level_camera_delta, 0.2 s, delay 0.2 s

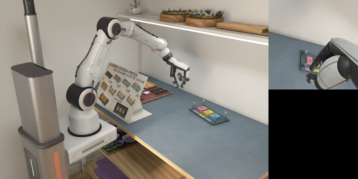R 284 627 1579, 3 99 -10, 100 -3 4, 1, tips 22 50 176, 23 83 178, 9 62 105, -14 57 93, -31 56 85. Base. Camera 799, 0 38 92, 100 1 0

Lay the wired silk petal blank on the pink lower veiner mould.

R411501547504519501501t500499500i500501500m500500500r500500500l500500500 B500500500
